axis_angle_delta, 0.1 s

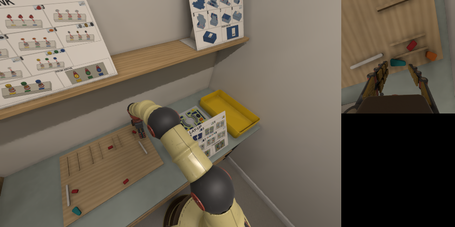R 509 531 53, 0 0 -100, 88 47 0, 64. Base. Camera 54 213 904, 63 12 -77, 19 -98 0

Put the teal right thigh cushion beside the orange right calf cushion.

position: 0.1 -0.2 -1.0; rotation: -0.85 -0.47 0.25 0.1
base: 0.0 0.0 0.0
